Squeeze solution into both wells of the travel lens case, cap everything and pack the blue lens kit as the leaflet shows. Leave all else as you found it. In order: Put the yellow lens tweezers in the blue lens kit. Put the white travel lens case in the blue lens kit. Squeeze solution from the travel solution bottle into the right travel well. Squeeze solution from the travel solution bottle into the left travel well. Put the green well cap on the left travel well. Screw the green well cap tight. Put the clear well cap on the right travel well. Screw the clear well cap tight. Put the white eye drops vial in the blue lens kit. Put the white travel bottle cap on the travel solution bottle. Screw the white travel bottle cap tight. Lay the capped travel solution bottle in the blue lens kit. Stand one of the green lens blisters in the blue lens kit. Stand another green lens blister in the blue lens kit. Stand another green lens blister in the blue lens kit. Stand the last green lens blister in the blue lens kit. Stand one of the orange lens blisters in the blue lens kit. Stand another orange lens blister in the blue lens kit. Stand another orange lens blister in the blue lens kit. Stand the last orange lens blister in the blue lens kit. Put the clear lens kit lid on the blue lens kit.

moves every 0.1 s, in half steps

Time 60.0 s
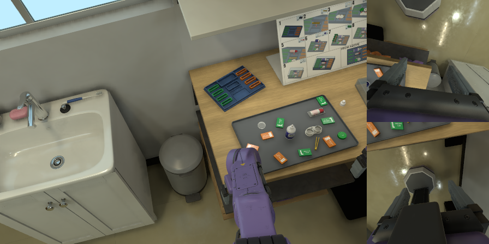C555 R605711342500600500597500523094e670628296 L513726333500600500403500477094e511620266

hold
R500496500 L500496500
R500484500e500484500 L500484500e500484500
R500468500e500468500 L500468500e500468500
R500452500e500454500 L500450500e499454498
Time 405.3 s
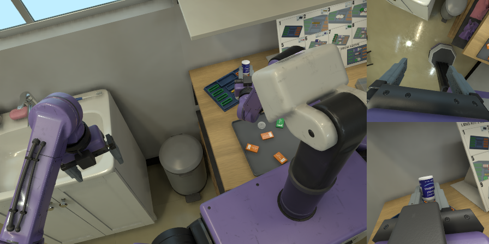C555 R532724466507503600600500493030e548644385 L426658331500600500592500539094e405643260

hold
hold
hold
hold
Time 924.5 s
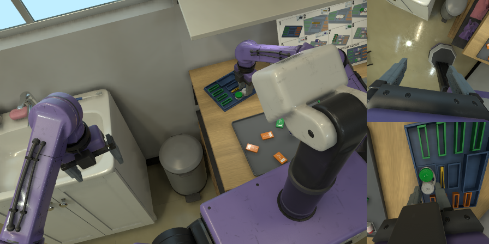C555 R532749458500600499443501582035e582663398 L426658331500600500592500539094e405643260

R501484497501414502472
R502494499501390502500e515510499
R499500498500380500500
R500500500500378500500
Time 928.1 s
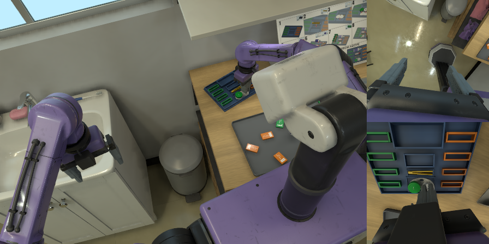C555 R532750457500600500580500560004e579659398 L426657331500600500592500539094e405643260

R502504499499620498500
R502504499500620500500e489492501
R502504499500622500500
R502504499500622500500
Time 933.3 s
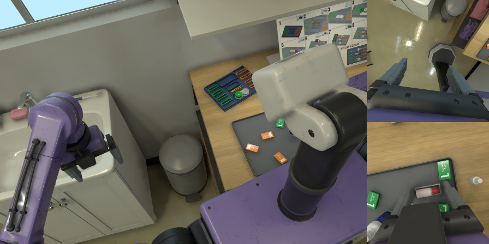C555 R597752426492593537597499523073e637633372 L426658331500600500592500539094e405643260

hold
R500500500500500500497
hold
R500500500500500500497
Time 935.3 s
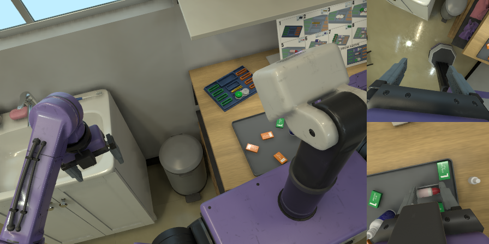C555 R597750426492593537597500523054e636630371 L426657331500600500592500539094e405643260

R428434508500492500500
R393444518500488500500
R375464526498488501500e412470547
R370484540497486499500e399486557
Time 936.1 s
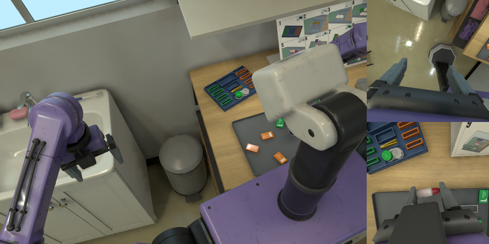C555 R557738439487593534593499538054e605622385 L426657331500600500592500539094e405643260

R376492570499484503500e440550542
R377494572501484502500e437556539
R380494573501484502500e438564536
R386500581501486502500e437576535
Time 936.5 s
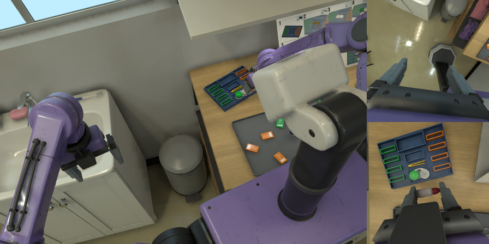C555 R535737451483593532588500547054e594632393 L426657331500600500592500539094e405643260

R398506589501486502500e433588532
R424522587501488502500e437594526
R450536577503490501500e448592516
R477540553e462572509
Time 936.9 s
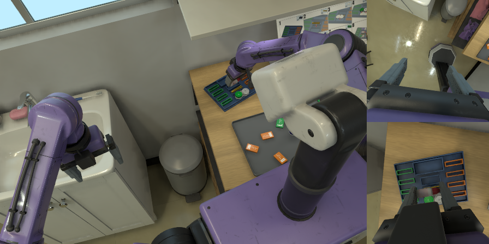C555 R519740466480593530585500553054e582648398 L426658331500600500592500539094e405643260

R493536528
R501522511
R504510505
hold
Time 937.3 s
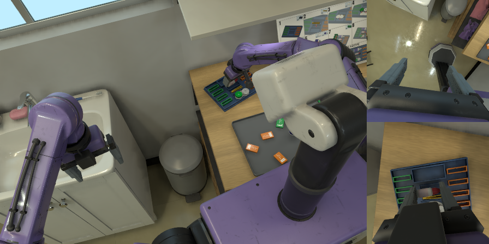C555 R518745469480593531584500554054e579654398 L426658331500600500592500539094e405643261

hold
hold
hold
hold
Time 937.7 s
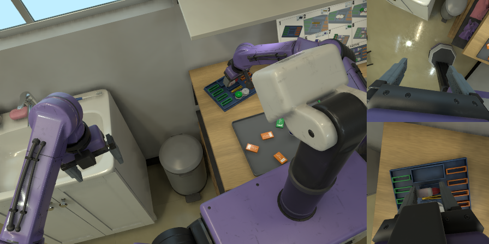C555 R518745469480593531584500554054e579654398 L426658331500600500592500539094e405643260

R501500502501502502500
R503502505
R505506506500504500500
R505508506
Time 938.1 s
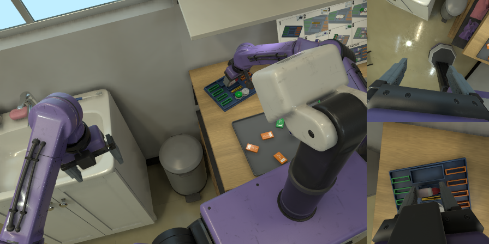C555 R518745470480593532585500553054e579654398 L426658331500600500592500539094e405643260

R504512503500502500500
R501514502
R500516500
R500514500
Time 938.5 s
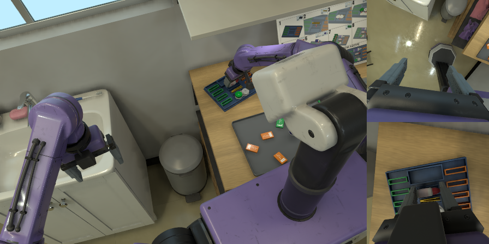C555 R519748471480593532585500552054e579656398 L426658331500600500592500539094e405643260

R500512500
R500508500
hold
hold
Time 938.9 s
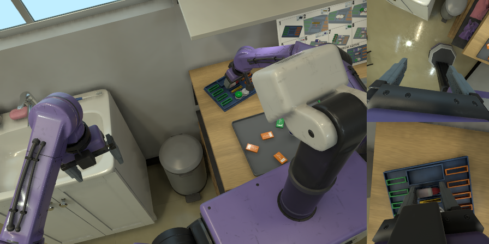C555 R519750471480593532585500552054e578657398 L426658331500600500592500539094e405643260

hold
R500500500500500500505
hold
hold
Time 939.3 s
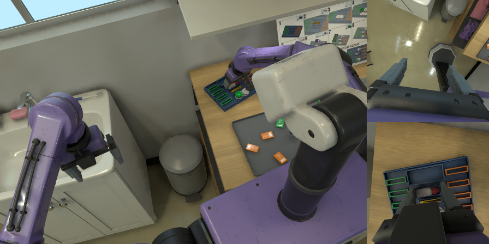C555 R519750471480593532585500552059e578657398 L426658331500600500592500539094e405643260

hold
hold
hold
hold
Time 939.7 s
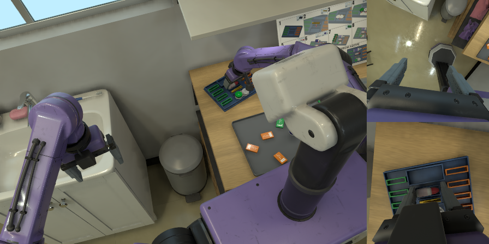C555 R519750471480593532585500552059e578657398 L426658331500600500592500539094e405643260

hold
R500478500
R504454494500500500503
R520434464497504499503
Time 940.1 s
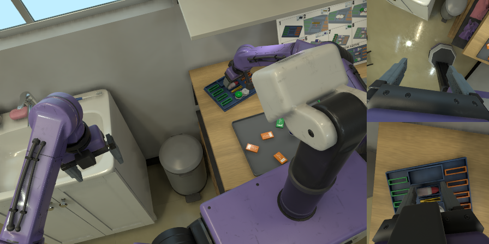C555 R519746471480593532585500552062e579655398 L426658331500600500592500539094e405643260

R543434428493506499492e564404490
R571448402490508498500e584400480
R593468393488510497492e592414474
R615486403484512494500
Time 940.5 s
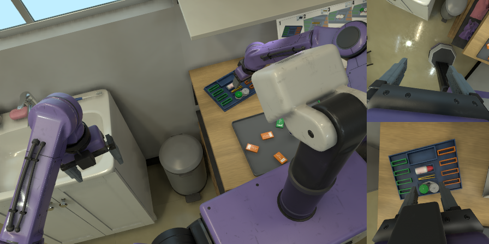C555 R530737456482594529588501548052e592637395 L426658331500600500592500539094e405643260

R629496418482512495497
R639502434482512495500
R642504441482512495500e609486459
R647504445483514493500e608496453
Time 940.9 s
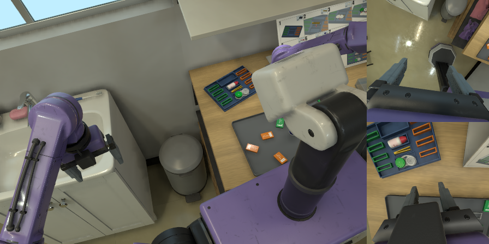C555 R554736443486597521591504541049e611630388 L426658331500600500592500539094e405643260

R649502451483514493495e607504446
R651502459483514493500e603512442
R652502470483514493497e596520441
R652504480485514492500e585526442
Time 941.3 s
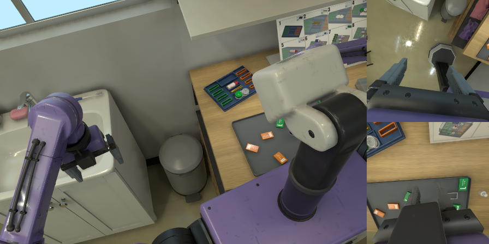C555 R580736435491599513594504533041e630632378 L426657331500600500592500539094e405643260

R653504491485512492500e572528446
R653508496485512492500e557526453
R652512498487512491496e544524461
R642522496487512491500e525514477
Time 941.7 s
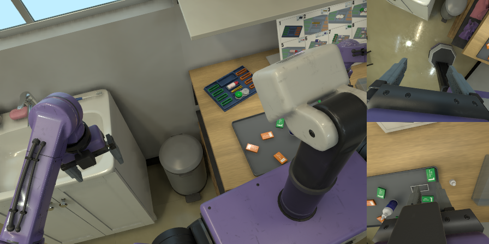C555 R607737434496600505597503525037e642637368 L426657331500600500592500539094e405643260

R623530499489510492500e508508494
R586534499492508493500
R547534500
R518524500
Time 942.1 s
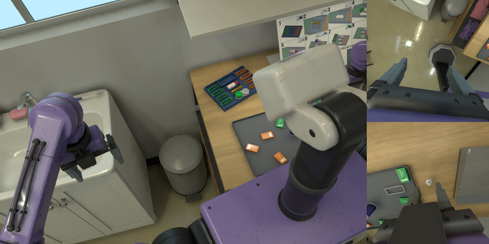C555 R624743434500600500598500520037e643639368 L426657331500600500592500539094e405643260

hold
hold
hold
R500512496500502500500
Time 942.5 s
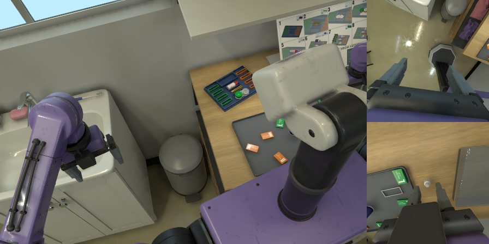C555 R625744434500600500598500520037e643640368 L426657331500600500592500539094e405643260

R498526492
R498542492
R497546495500502500500
R499542498e502528508
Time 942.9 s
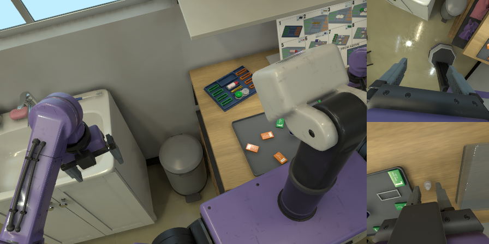C555 R625749433500600500598500519037e643643370 L426657331500600500592500539094e405643260

R500532500
R500518500
hold
hold
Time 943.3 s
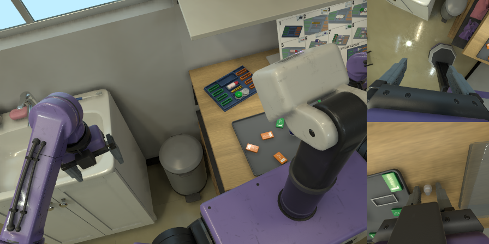C555 R625755432500600500598500519037e643646371 L426657331500600500592500539094e405643260

hold
R500500500500500500463
hold
hold
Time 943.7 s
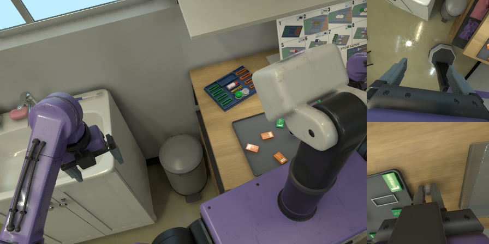C555 R625755432500600500598500519018e643646371 L426658331500600500592500539094e405643260

hold
hold
hold
R500480500
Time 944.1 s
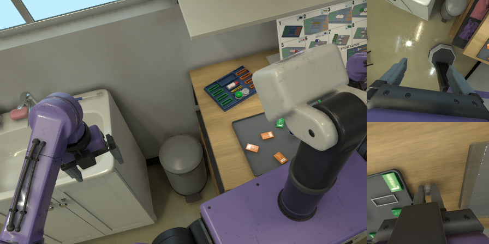C555 R625755433500600500598500519018e643646371 L426658331500600500592500539094e405643260

R495456498500494500500
R474430488500468500500
R450416475500436500500e483422484
R430424460500406500500e463402491
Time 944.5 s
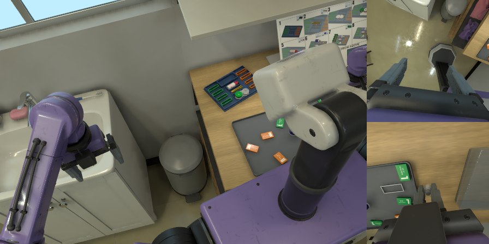C555 R622746432500600500596500529018e643638368 L426657331500600500592500539094e405643260

R418440453498388501500e447404501
R411458449497378499500e453428500
R410464450497376499500
R410468450498374501500
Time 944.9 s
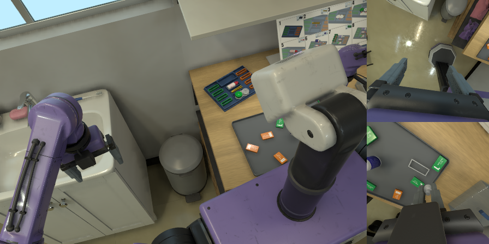C555 R607736424500600500555499583018e635624367 L426658331500600500592500539094e405643261

R410468450498376501500e512500488
R410468450498376501500e514510493
R408468451500378500500e513514498
R408470451500378500500e508518507
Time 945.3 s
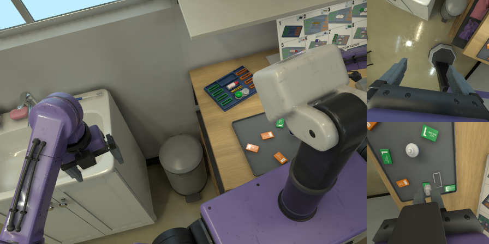C555 R589729414500600500471500596018e637624366 L426657331500600500592500539094e405643260

R411478452498380501500e508530516
R422498457498392501500e501536526
R437518466499412503500e491534533
R459530480501446502500e488524530
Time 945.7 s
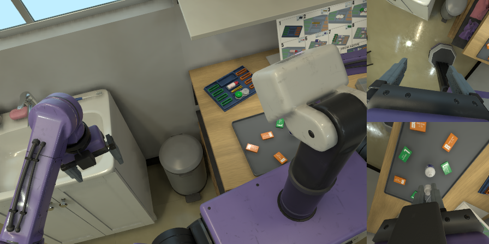C555 R574727406501600500417501555018e636629370 L426658331500600500592500539094e405643260

R480532490501474502500e489518523
R494524496e494510512
hold
hold
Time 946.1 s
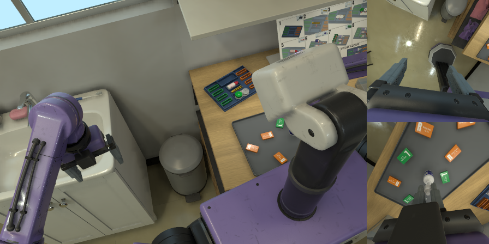C555 R572732405500600500411500545018e635631373 L426658331500600500592500539094e405643260

R500500500
hold
hold
R497506499500502500500
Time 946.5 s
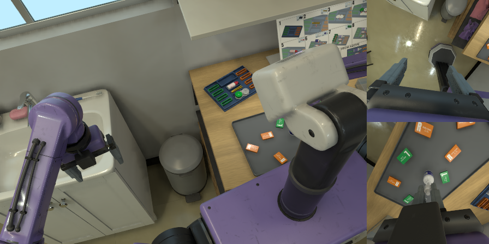C555 R572732405500600500411500545018e635631373 L426658331500600500592500539094e405643260

R495510498500504500500
R496514500500504500500
R496516502
R498518501
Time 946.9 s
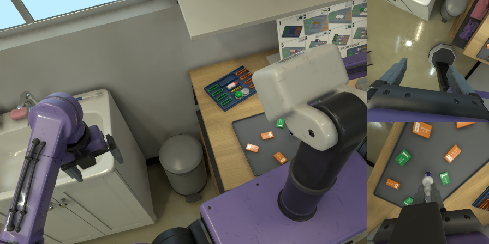C555 R571734404500600500412500547018e633632375 L426658331500600500592500539094e405643260

R500518500
R500518500
R500516500
R500512500
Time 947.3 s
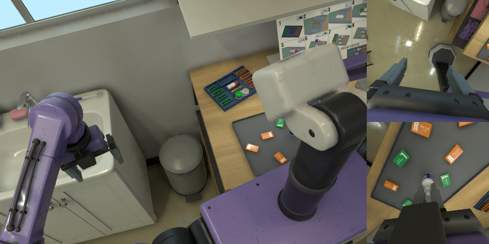C555 R571737405500600500412500547018e632632376 L426657331500600500592500539094e405643260

R500508500
R500504500
hold
hold
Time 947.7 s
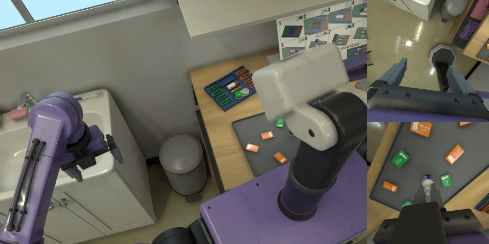C555 R571739405500600500412500547018e632633377 L426657331500600500592500539094e405643260

R500504500
R500506500500504500500
R500506500500526500500
R500506500500552500500e490490503
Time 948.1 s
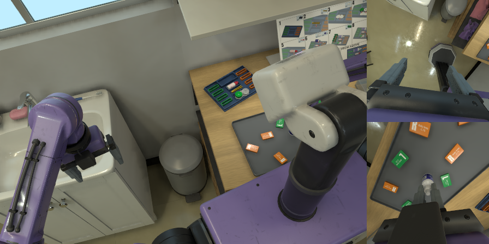C555 R571739405500600500413500549018e631632377 L426657331500600500592500539094e405643260

R500506500500582500500
R500506500500602500500e478478506
R500508500501616502500
R500508500501620502500
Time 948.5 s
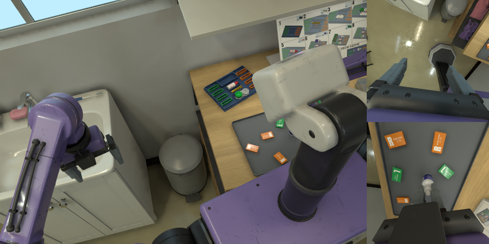C555 R571739404501600501456500590018e627628378 L426657331500600500592500539094e405643260

R500508500501622502500e464468504
R501508502498620501500e462470505
R501508502498620501500e458470505
R501508502500620500500e452466505
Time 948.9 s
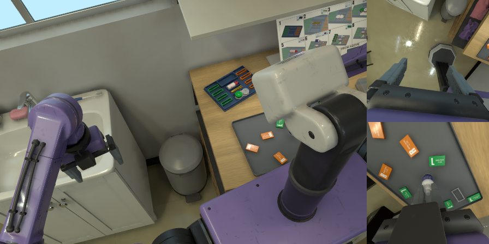C555 R571739404500600500520500598018e621622378 L426658331500600500592500539094e405643260

R501508502501622502500e446464504
R501508502501622502500e442464503
R501508502500622500500e438466501
R501508502500622500500e434470501
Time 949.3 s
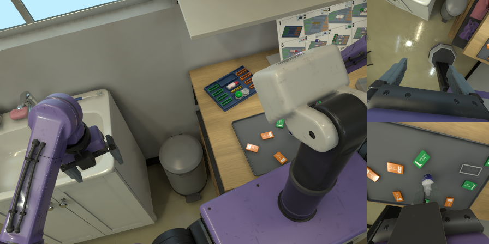C555 R571739404500600500581500558018e611615378 L426657331500600500592500539094e405643260

R501508502500622500500e433472499
R501508502502620499500e431474500
R501508502502620499500e430478498
R503508501500618500500e432482497
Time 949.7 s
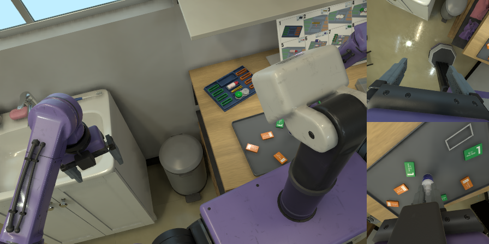C555 R571739404500600500598500478018e600610378 L426657331500600500592500539094e405643260

R503508501500620500500e434484496
R503508501500620500500e438488496
R503508501502620499500e441492497
R503508501502618499500
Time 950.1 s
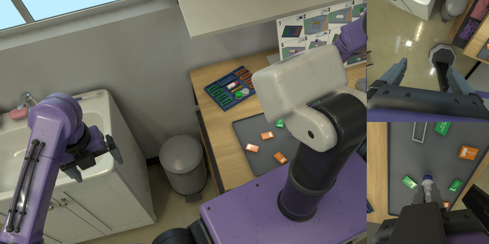C555 R571739404500600500557500418018e590607376 L426658331500600500592500539094e405643260

R503508501500604500500
R503508501500584500500
R503508501500552500500
hold
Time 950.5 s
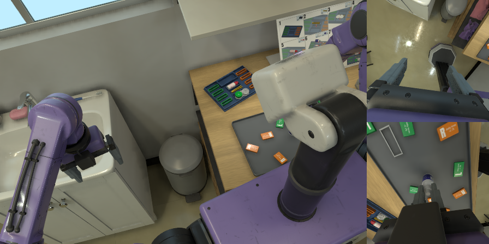C555 R571739404500600500507500400018e584607375 L426658331500600500592500539094e405643260

hold
hold
R503486501
R498464501499494498500
